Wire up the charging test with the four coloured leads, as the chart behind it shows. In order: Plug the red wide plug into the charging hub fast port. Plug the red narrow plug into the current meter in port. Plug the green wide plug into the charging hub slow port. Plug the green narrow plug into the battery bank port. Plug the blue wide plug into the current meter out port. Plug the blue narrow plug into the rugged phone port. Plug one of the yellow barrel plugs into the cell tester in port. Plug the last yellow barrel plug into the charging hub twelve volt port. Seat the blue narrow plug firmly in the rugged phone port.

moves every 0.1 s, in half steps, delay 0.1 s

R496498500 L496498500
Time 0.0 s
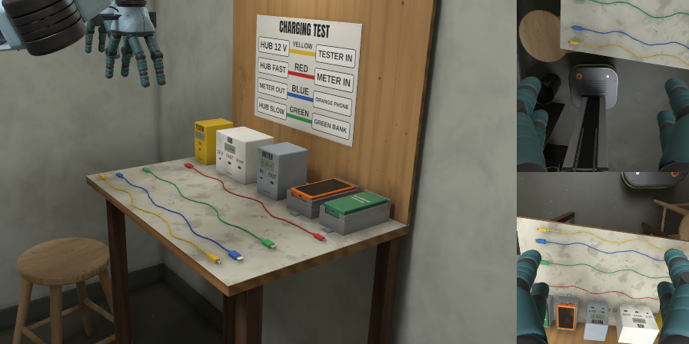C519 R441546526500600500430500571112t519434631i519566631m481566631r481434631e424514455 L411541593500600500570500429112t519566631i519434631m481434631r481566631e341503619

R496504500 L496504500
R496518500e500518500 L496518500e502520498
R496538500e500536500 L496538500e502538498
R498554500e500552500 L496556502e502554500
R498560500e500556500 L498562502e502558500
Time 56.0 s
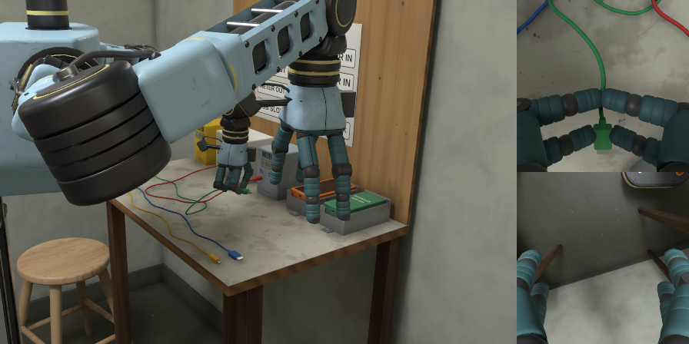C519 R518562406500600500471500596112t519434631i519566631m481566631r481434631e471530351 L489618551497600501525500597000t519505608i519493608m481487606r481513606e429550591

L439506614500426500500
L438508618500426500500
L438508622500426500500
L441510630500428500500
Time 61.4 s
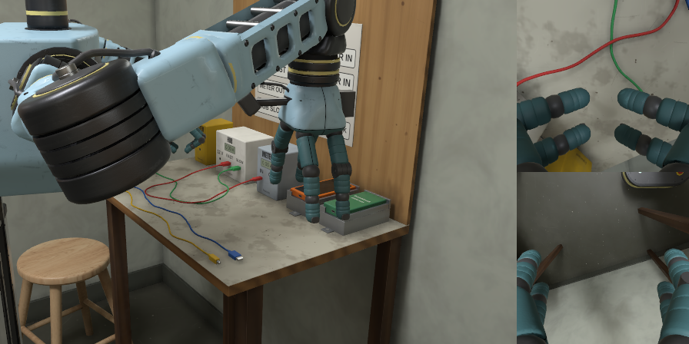C519 R518562406500600500471500596112t519434631i519566631m481566631r481434631e471530351 L451614617501600495400501493021t519519609i519482609m481481609r481519609e384536591

L431504536500424502500
L427508538498424500500
L425514540500424500500
L425528540500428500500
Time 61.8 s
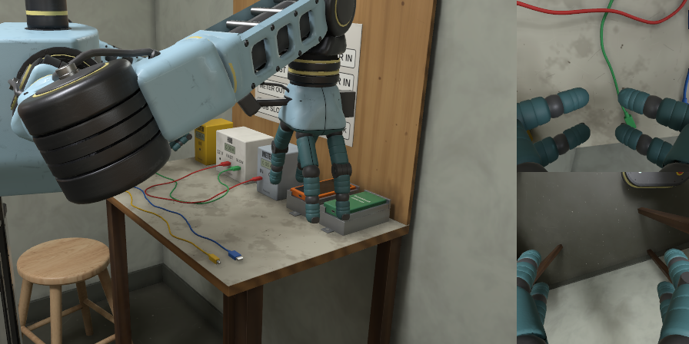C519 R518562406500600500471500596112t519434631i519566631m481566631r481434631e471530351 L439615623503600496413500451022t519519609i519481609m481481609r481519609e378533588

L431540536500436500500
L449548526500454500500
L468548514500472500500
L485534506
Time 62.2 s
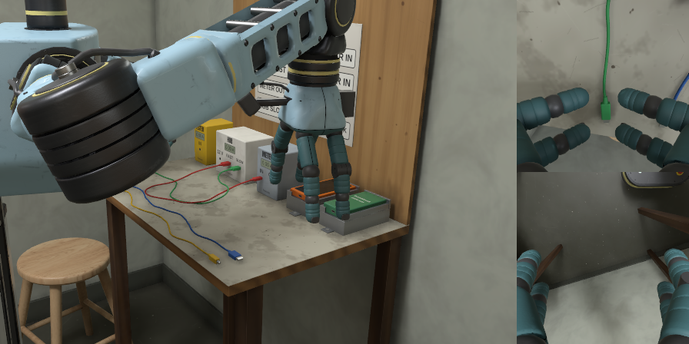C519 R518562406500600500471500596112t519434631i519566631m481566631r481434631e471530351 L429622629504600496435500424022t519519609i519481609m481481609r481519609e375532586

hold
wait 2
L498498498
hold
hold
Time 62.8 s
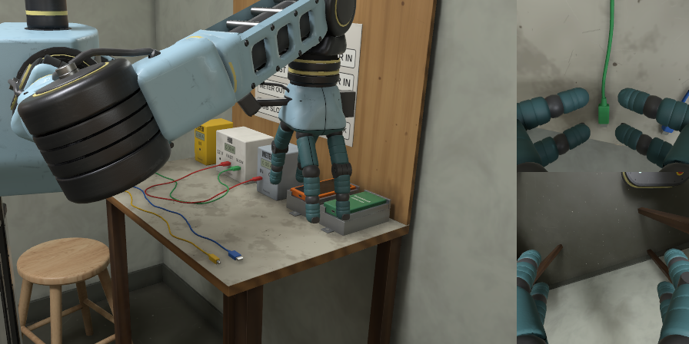C519 R518562406500600500471500596112t519434631i519566631m481566631r481434631e471530351 L428625630504600497437500422022t519519609i519481609m481481609r481519609e376533587

hold
L498498496
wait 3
L498512498
L498526498
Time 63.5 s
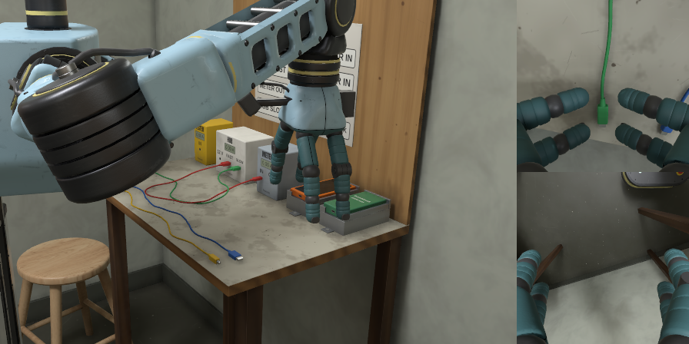C519 R518562406500600500471500596112t519434631i519566631m481566631r481434631e471530351 L428625629504600497437500422022t519519609i519481609m481481609r481519609e376533587

L498542498
L500546498
L500544498
L498534500
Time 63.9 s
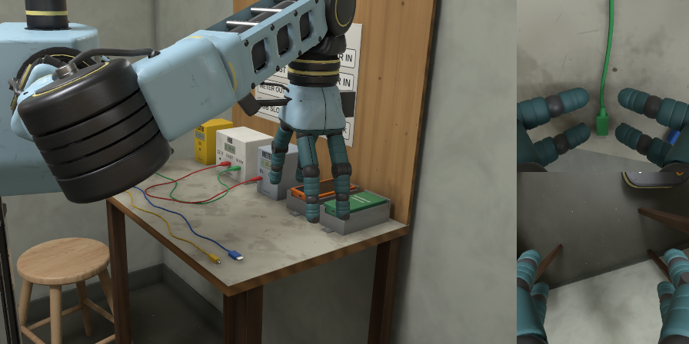C519 R518562406500600500471500596112t519434631i519566631m481566631r481434631e471530351 L428631629504600496437500422022t519519609i519481609m481481609r481519609e378534588

L498524498
L496518498t500495500i500505500m500504501r500496501
hold
L498516500t500495500
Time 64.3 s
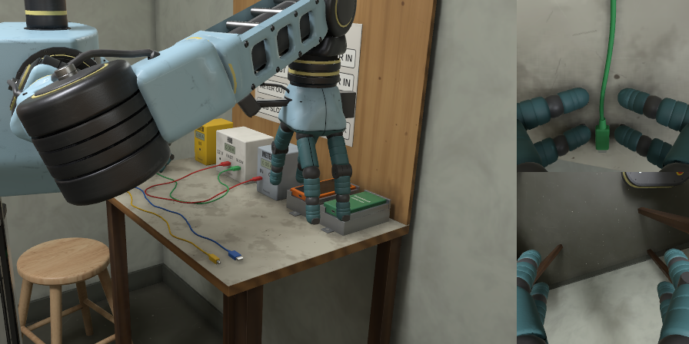C519 R518562406500600500471500596112t519434631i519566631m481566631r481434631e471530351 L428634629504600497437500422021t519519609i519482609m481482607r481518607e380535589

Lt500495500i500505500m500503502r500497502
Lm500503502r500497502
Lt500496501i500504501
Lt500496501i500504501m500497503r500503503
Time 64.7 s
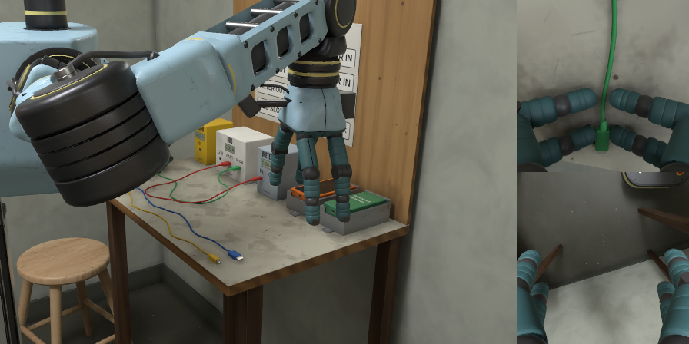C519 R518562406500600500471500596112t519434631i519566631m481566631r481434631e471530351 L428635629504600498437500422008t519512608i519488608m481487607r481513607e380535589

Lt500496501i500504501
Lt500496501i500504501
Lt500496501i500504501
Lt500496501i500504501
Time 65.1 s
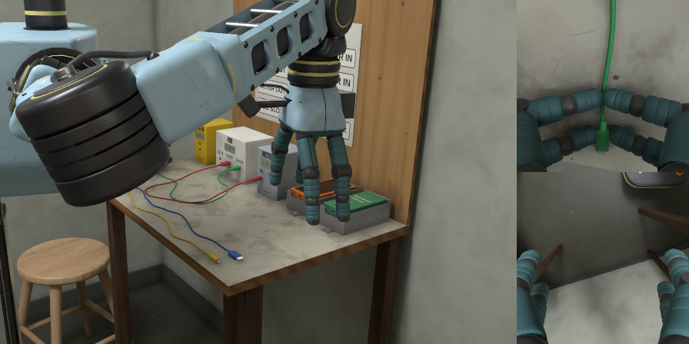C519 R518562406500600500471500596112t519434631i519566631m481566631r481434631e471530351 L428635629504600498437500422000t519507608i519492608m481487606r481513606e380535589

Lt500496501i500504501
Lt500497500i500505500
Lt500498498i500503498m500502500r500498500
Lt500496497i500507495m500506498r500495498
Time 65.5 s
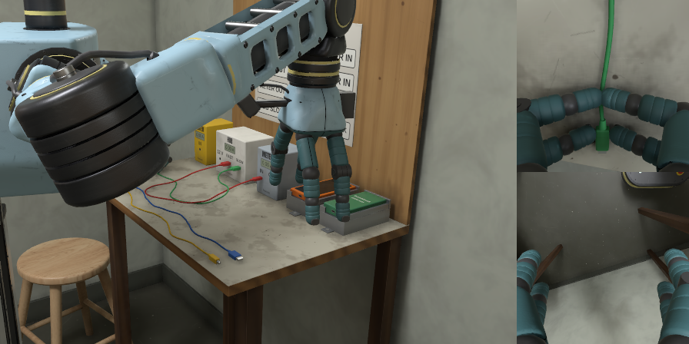C519 R518562406500600500471500596112t519434631i519566631m481566631r481434631e471530351 L428634629504600497437501422000t519505609i519493609m481486607r481514607e380535589

Lt500494495i500510493m500508496r500492496
L498512500
L498496500
L500474500e483496492
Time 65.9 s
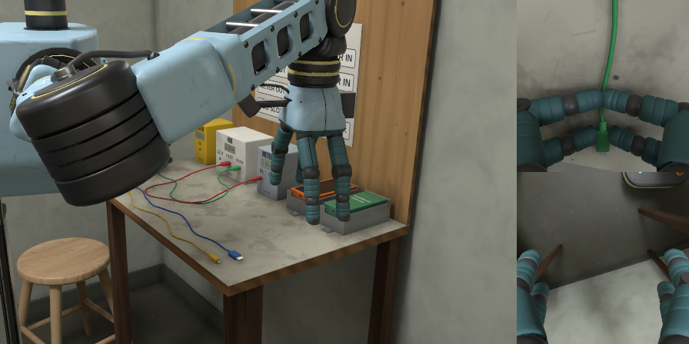C519 R518562406500600500471500596112t519434631i519566631m481566631r481434631e471530351 L428635629504600497437501422000t519505608i519493608m481488606r481512606e380535589

L507436493500504500500e468492484
L517402478500510500500e458482477
L543400445500522500500m500507496
L568420413500532500500
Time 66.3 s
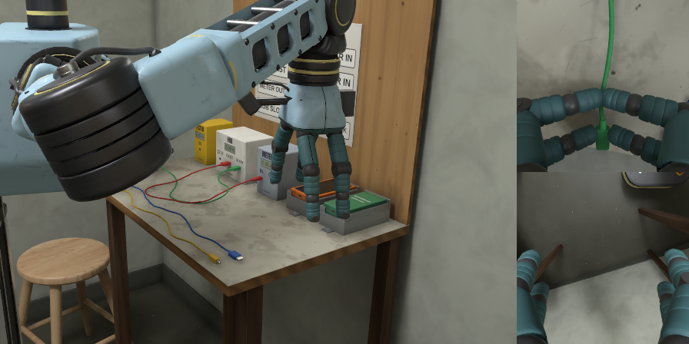C519 R518561407500600500471500596112t519434631i519566631m481566631r481434631e471530351 L430625627504600497435500424000t519505609i519493609m481488607r481512607e376534587

L591454390500542500500
L603480377500550500500r500493496
L607498371500556500500
L610502370500560500500
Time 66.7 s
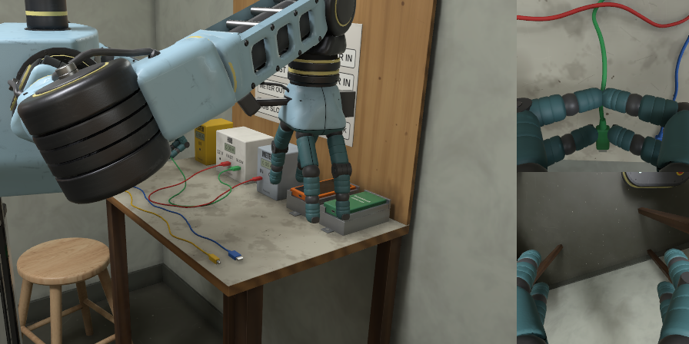C519 R518562406500600500471500596112t519434631i519566631m481566631r481434631e471530351 L444617610503600497419501442000t519505609i519493609m481488607r481512607e376532587

L610504368500562500500
L608504367500564500500
L608504367500566498500
L608506369500568498500
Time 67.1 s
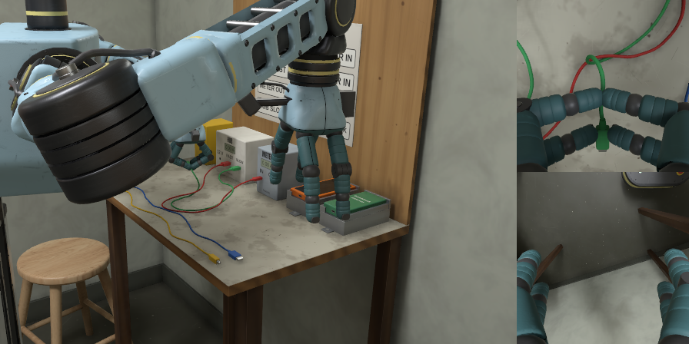C519 R518562406500600500471500596112t519434631i519566631m481566631r481434631e471530351 L463618589501600497403500474000t519505609i519493609m481488607r481512607e388537592

L608506369500570498500e629544513
L608506369500570498500
L608504369500570498500
L608504369500570500500
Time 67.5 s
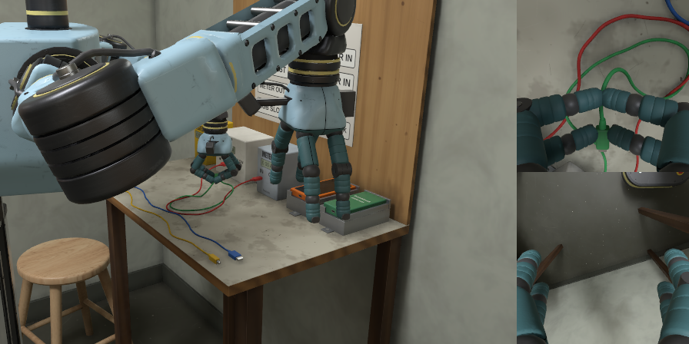C519 R518562406500600500471500596112t519434631i519566631m481566631r481434631e471530351 L481619567500600497401500513000t519505609i519493609m481488607r481512607e408545595

L608504369500568500500
L608504369500564498500e650530443
L608504369500560498500e645522428
L609502372500558498500e637518415
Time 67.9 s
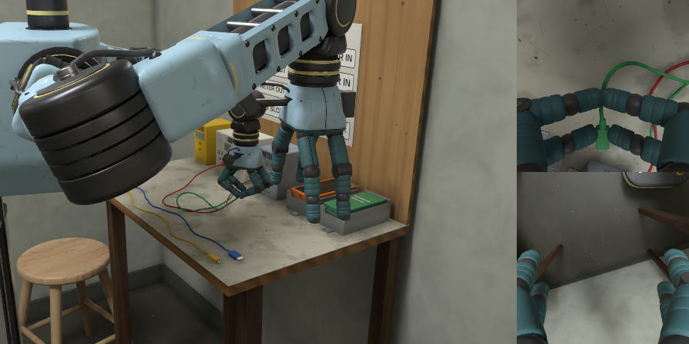C519 R519562406500600500471500596112t519434631i519566631m481566631r481434631e471530351 L499620546498600497413500550000t519505609i519493609m481488607r481512607e433551589

L613504376500554498500e633514399
L618506387500548498500e620510387
L622512423500540498500
L621516466498532498500
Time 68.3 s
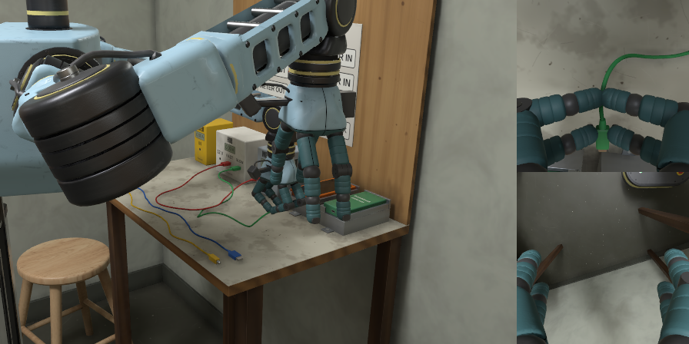C519 R519562406500600500471500596112t519434631i519566631m481566631r481434631e471530351 L518621526497600499432499573000t519505609i519493609m481488607r481512607e456554573

L600516502498520496500
L572514520
L540508523
hold
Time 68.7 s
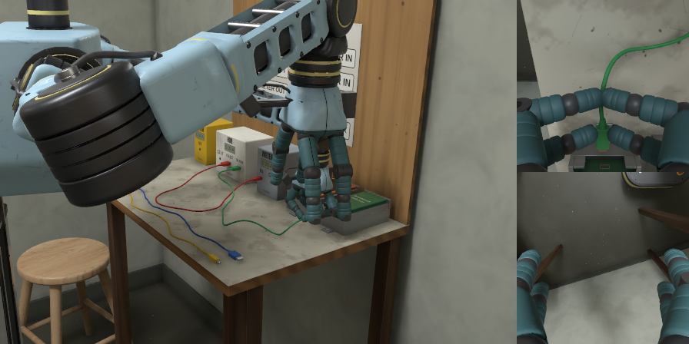C519 R519562406500600500471500596112t519434631i519566631m481566631r481434631e471530351 L534624524497600498441500581000t519505609i519493609m481488607r481512607e467555558

hold
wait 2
L498500502
L498500502
hold
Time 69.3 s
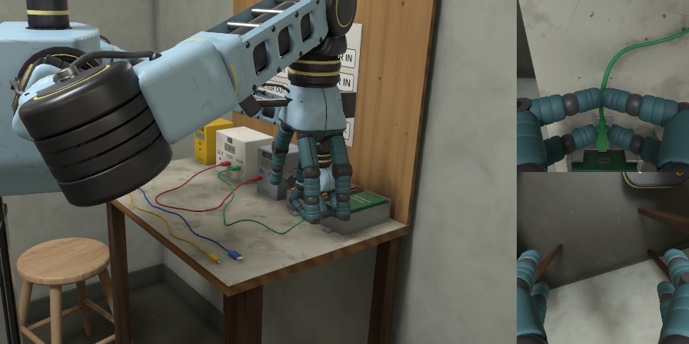C519 R519562406500600500471500596112t519434631i519566631m481566631r481434631e471530351 L535624526498600498441500581000t519505609i519493609m481488607r481512607e467555557

L498500504500500498500
L499502506498502496500
L503502510499502494500
L505502511
L507500511
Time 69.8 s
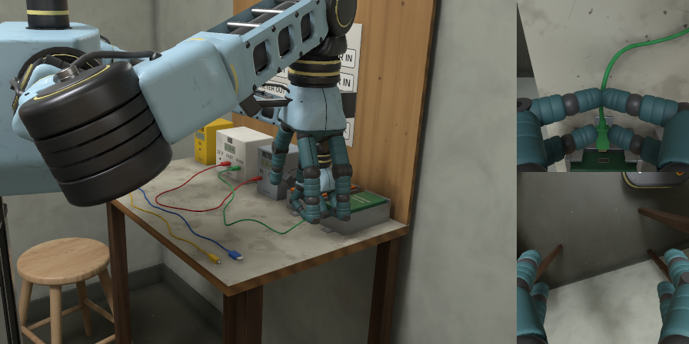C519 R519562406500600500471500596112t519434631i519566631m481566631r481434631e471530351 L536624526500600498442501581000t519505609i519493609m481488607r481512607e467555558

L509500511
L509498509
L509498509
L507498509
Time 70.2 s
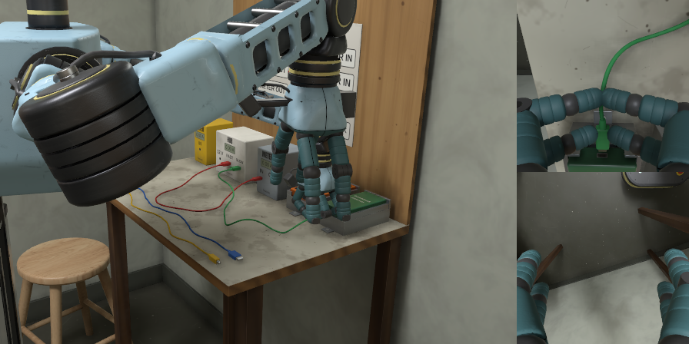C519 R519562406500600500471500596112t519434631i519566631m481566631r481434631e471530351 L538625528501600498442502581000t519505609i519493609m481488607r481512607e467555557

L505500509
L505500509
L505500509
L507500509
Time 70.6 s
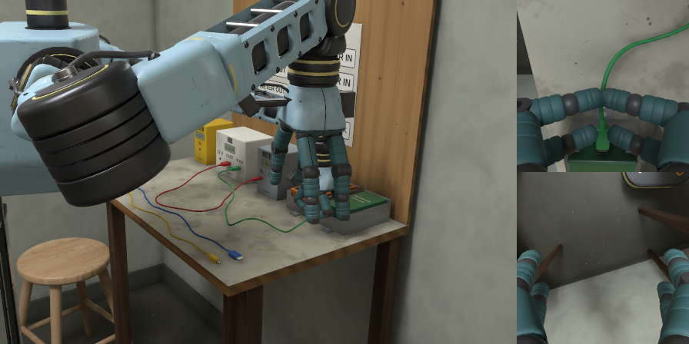C519 R518562406500600500471500596112t519434631i519566631m481566631r481434631e471530351 L539625529501600498442502581000t519505609i519493609m481488607r481512607e467555556

L507500509
L498500502
hold
hold
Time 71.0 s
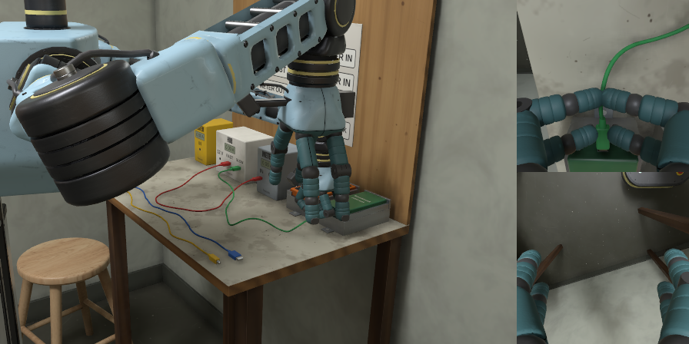C519 R518562406500600500471500596112t519434631i519566631m481566631r481434631e471530351 L539625529501600498442502581000t519505609i519493609m481488607r481512607e468555556

hold
hold
hold
L500496504495500507500
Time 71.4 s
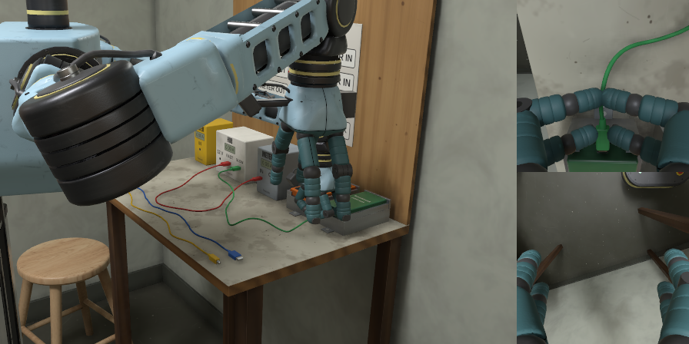C519 R519562406500600500471500596112t519434631i519566631m481566631r481434631e471530351 L539625529501600498442502581000t519505609i519493609m481488607r481512607e467555556

L499494506493500509500
L501498506500500498500
L501506506510500487500
L501502506505500494500
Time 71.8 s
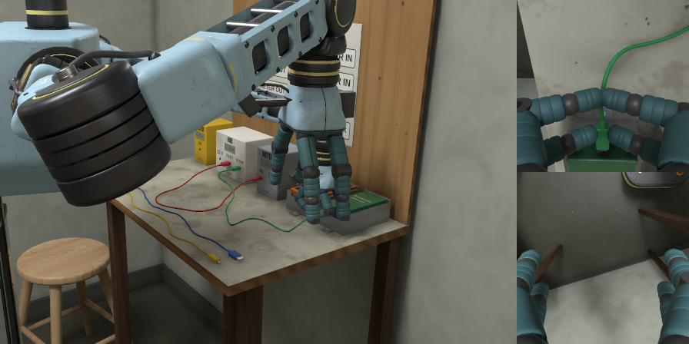C519 R518562406500600500471500596112t519434631i519566631m481566631r481434631e471530351 L539624529498600496442502581000t519505609i519493609m481488607r481512607e468555555

L501496506495500507500
L503498506498500504500
L504504504505500491500
L503502506502500496500
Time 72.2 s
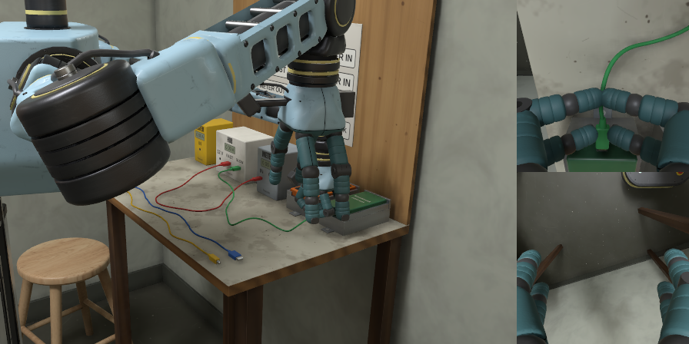C519 R518562406500600500471500596112t519434631i519566631m481566631r481434631e471530351 L539624529499600497442502582000t519505609i519493609m481488607r481512607e468555555

L503496508493500509500
L503498508495500506500
L505504507505500491500
L503506508507500491500
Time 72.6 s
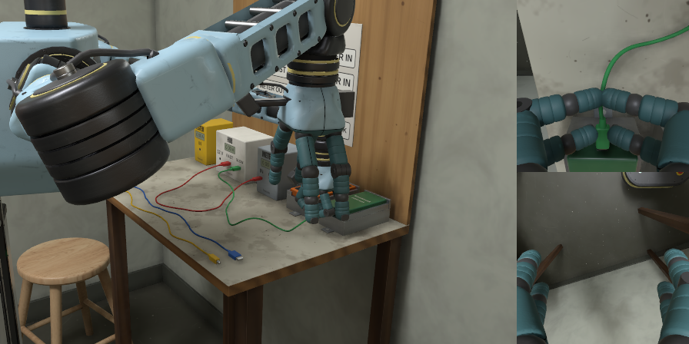C519 R518562406500600500471500596112t519434631i519566631m481566631r481434631e471530351 L539624529499600497442502582000t519505609i519493609m481488607r481512607e468555554

L501500508500500498500
L501496506495498506500
hold
hold
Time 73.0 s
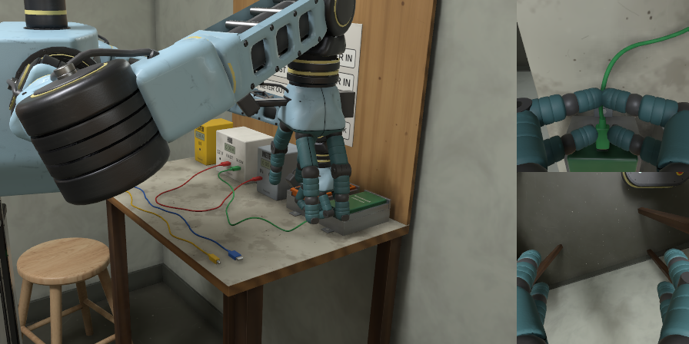C519 R518562406500600500471500596112t519434631i519566631m481566631r481434631e471529351 L539625529502600499442502582000t519505609i519493609m481488607r481512607e467556556

hold
hold
L500500504t500491493i500513489m500511492r500489492
L496500504t500490491i500515486m500514489r500487489
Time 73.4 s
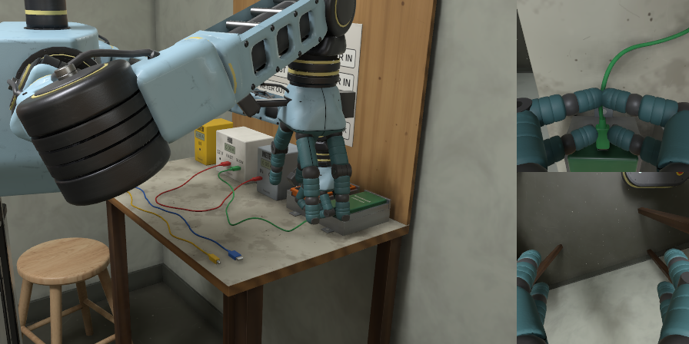C519 R518562406500600500471500596112t519434631i519566631m481566631r481434631e471530351 L539624529501600498442502581000t519505609i519493609m481488607r481512607e468556556

L496500502t500495494i500510491m500510493r500491493
Lt500505499i500498497m500501499r500500499
Lt500512500i500489500m500494501r500506502
Lt500513501i500487501m500493502r500507502
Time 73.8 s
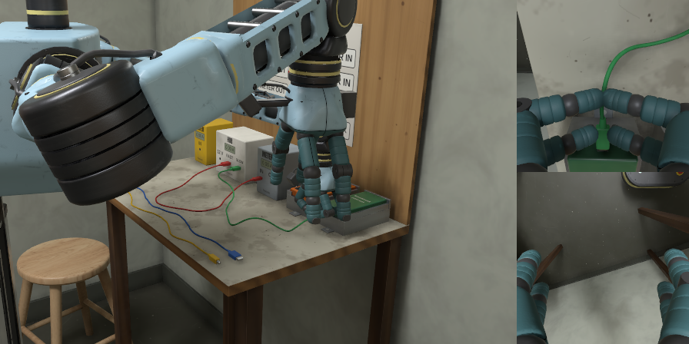C519 R519562406500600500471500596112t519434631i519566631m481566631r481434631e471530351 L539624529501600498442502581000t519507607i519493607m481488607r481512607e467556556

Lm500493502r500507502
Lt500504501i500495501m500496501r500504501
Lm500499501r500501501
Lt500499500
L492500499m500501500
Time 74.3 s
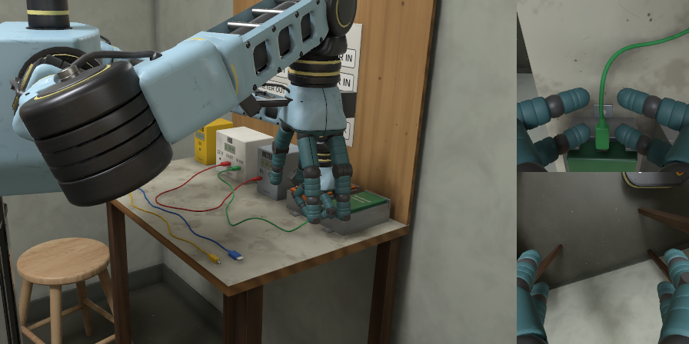C519 R519562406500600500471500596112t519434631i519566631m481566631r481434631e471530351 L539624529501600498442502581021t519519609i519482609m481481609r481519609e467556556

L489500495502500502500e502494498
L485502492
L487502492504500502500t500495500i500505500m500505500r500495500
L489502495
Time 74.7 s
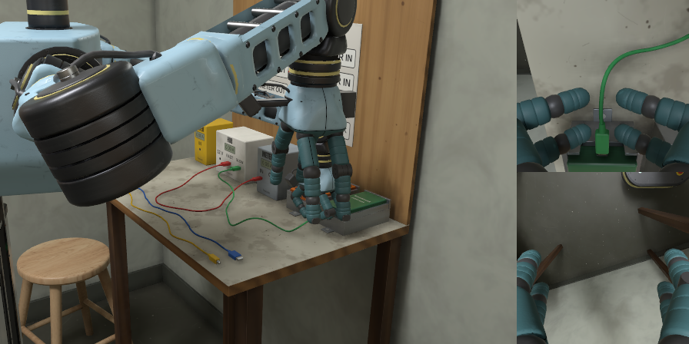C519 R519562406500600500471500596112t519434631i519566631m481566631r481434631e471530351 L538625528500600499442501581020t519518609i519482609m481482609r481518609e467555556

Lt500495500m500505500r500495500
L496498500t500495500i500505500m500505500r500495500
Lt500495500i500505500m500505500r500495500
Lt500495500m500505500r500495500
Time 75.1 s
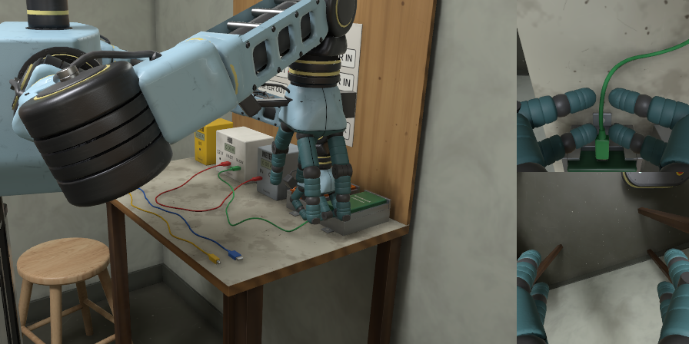C519 R519562406500600500471500596112t519434631i519566631m481566631r481434631e471530351 L537625527500600500442500581007t519511609i519488609m481488609r481512609e467555556

Lt500495500i500505500m500505500r500495500
Lt500495500i500505500m500500499r500500499
Li500505500m500499499r500501499
L500500504t500495500i500505500
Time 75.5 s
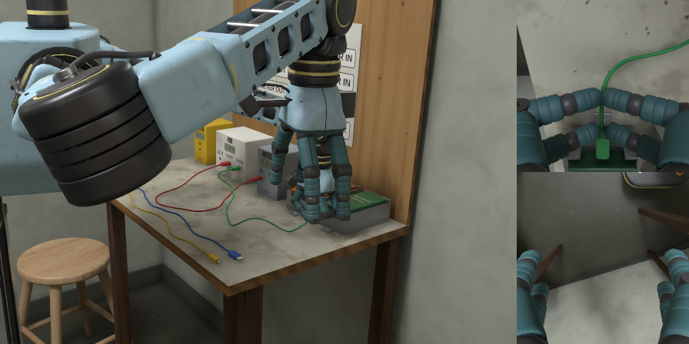C519 R518562406500600500471500596112t519434631i519566631m481566631r481434631e471530351 L537625527500600500442500581000t519506609i519492609m481490610r481510610e467555556

L501500506t500495500i500505500
L505498509t500495499i500506499
L507498509i500507498
L509498511t500495495i500507494m500505497r500495497
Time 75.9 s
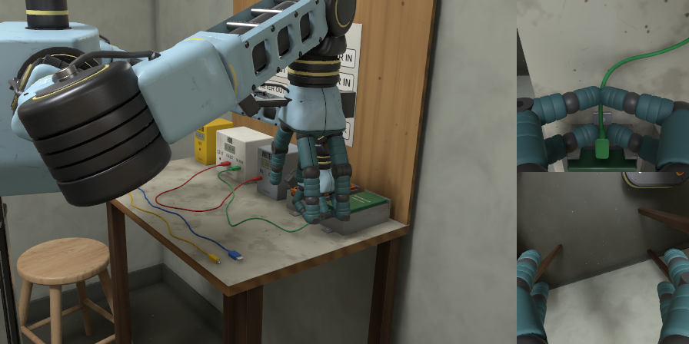C519 R518562406500600500471500596112t519434631i519566631m481566631r481434631e471530351 L537625528500600500442500581000t519504612i519493612m481489609r481511609e467555556

L509500511t500491492i500513488m500512492r500488492
L507500511t500487487i500519481m500518485r500482486
Lt500487487i500520480m500520483r500481484
hold
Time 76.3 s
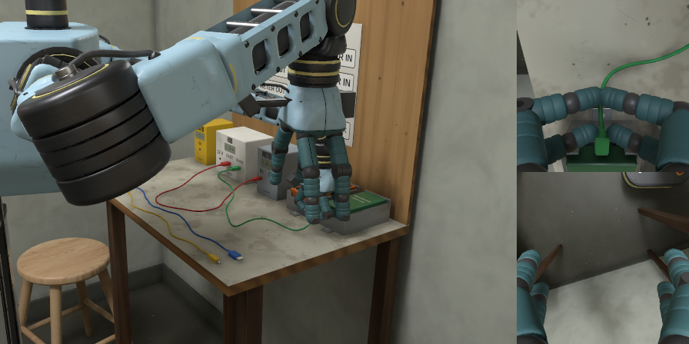C519 R518562406500600500471500596112t519434631i519566631m481566631r481434631e471530351 L538625529500600500442500581000t519504610i519493611m481488610r481511609e468555555

Li500519481
hold
hold
hold
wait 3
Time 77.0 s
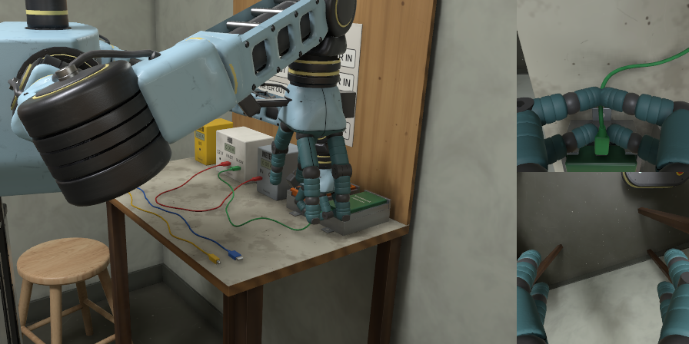C519 R518562406500600500471500596112t519434631i519566631m481566631r481434631e471530351 L538625529500600500442500581000t519503610i519494611m481488610r481511609e468555555

L502500504
L501502506
L503504508
hold
L505504511
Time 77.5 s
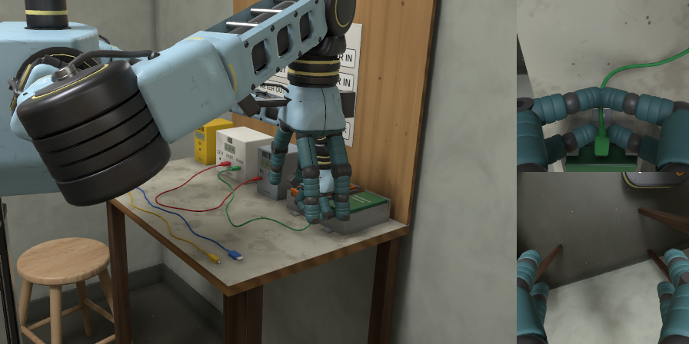C519 R518562406500600500471500596112t519434631i519566631m481566631r481434631e471530351 L538626529500600500442500581000t519503610i519494611m481488610r481511609e468555555

L507502513
L510502515
L512500516
hold
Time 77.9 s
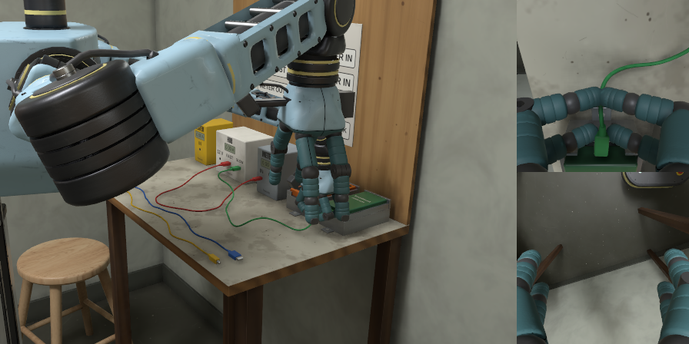C519 R518562406500600500471500596112t519434631i519566631m481566631r481434631e471530351 L539626529500600500442500581000t519503610i519494611m481488610r481511609e468555554

hold
hold
hold
L499500506
L496498504
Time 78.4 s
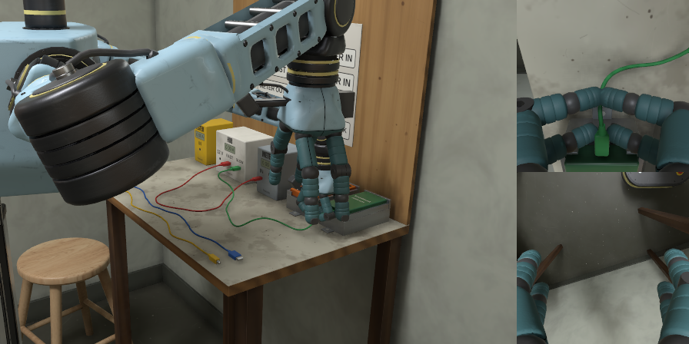C519 R518562406500600500471500596112t519434631i519566631m481566631r481434631e471529351 L539626529500600501442500581000t519503610i519493611m481488610r481511609e469555553

L494498501
hold
Lt500494492i500512487m500513489r500488490
Lt500507497i500498495m500501496r500500497
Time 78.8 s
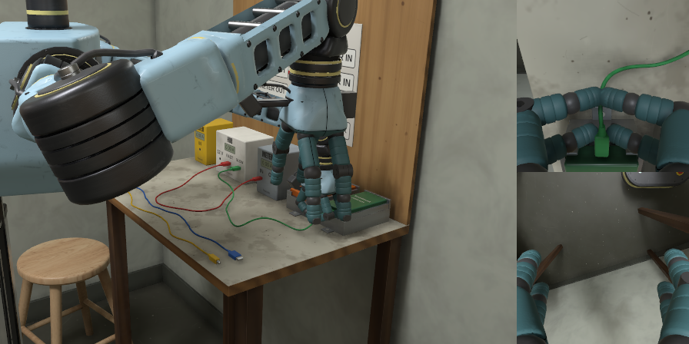C519 R519562406499600500471500596112t519434631i519566631m481566631r481434631e471530351 L539626529500600500442500581000t519503610i519493611m481488610r481511609e468555555

Lt500515499i500487498m500492499r500509500
Lt500516500i500485500m500491499r500510500
Lm500491500r500510501
Lt500505501m500495501r500505501
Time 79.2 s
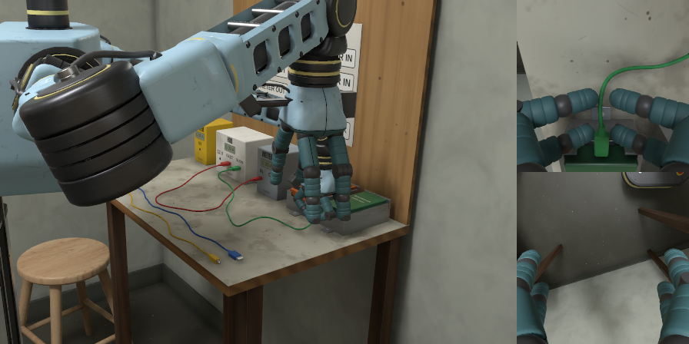C519 R519562406500600500471500596112t519434631i519566631m481566631r481434631e471530351 L539626530500600500442500581014t519516608i519486608m481483609r481516609e468555555

Lm500498500
L496498500
L489486495m500501500r500499500
L481472490500502500500
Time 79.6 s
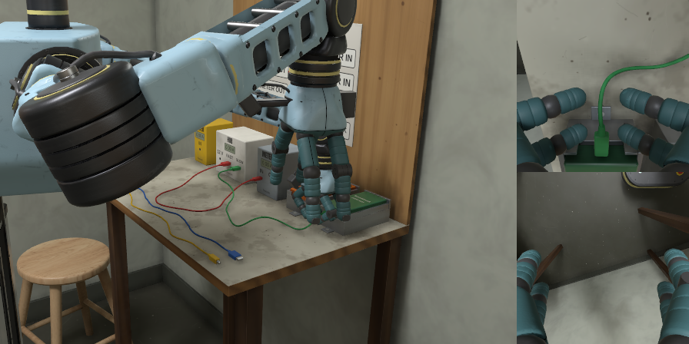C519 R519562406500600500471500596112t519434631i519566631m481566631r481434631e471530351 L539626529500600500442500581025t519521609i519479609m481478609r481521609e468555555

L462454480500512500500
L443442469500524500500
L428444461500544502500e476478548
L420456459500558504500e479476542
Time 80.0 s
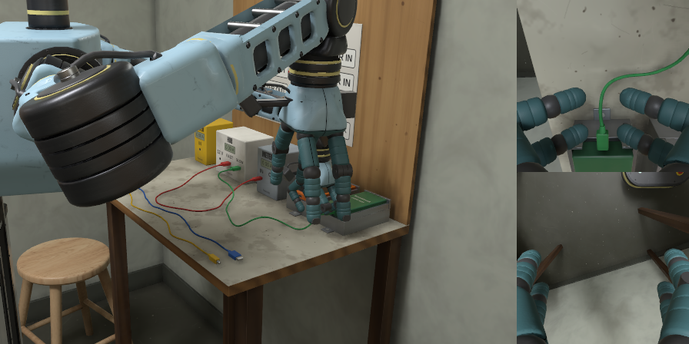C519 R519562406500600500471500596112t519434631i519566631m481566631r481434631e471530351 L534620526500600500446500584026t519521609i519479609m481479609r481521609e466553560

L420474459500570504500
L422488461500574504500
L426496463500576504500
L427500467499576506500
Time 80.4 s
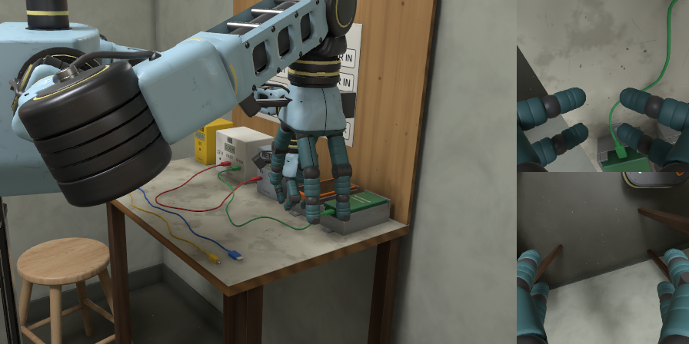C519 R518562406500600500471500596112t519434631i519566631m481566631r481434631e471530351 L522614520499600501478499598026t519521609i519479609m481479609r481521609e462550567

L429502468499574506500
L431504468500574504500
L431504468500574504500
L429506468500574504500
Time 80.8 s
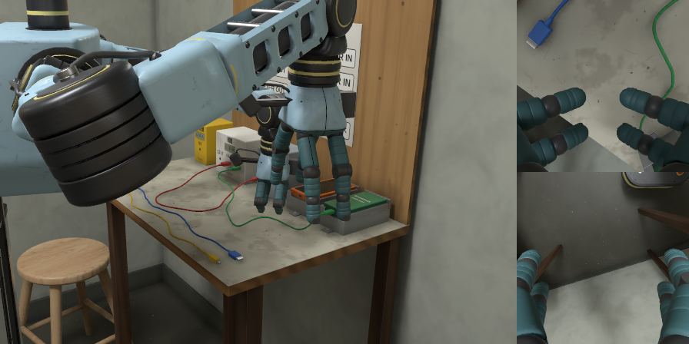C519 R519562406500600500471500596112t519434631i519566631m481566631r481434631e471530351 L511615514498600502521499598026t519521609i519479609m481479609r481521609e460550569

L427508467500574504500e495498506
L425514465500574504500e500498500
L427526465500568504500
L433540468500560504500
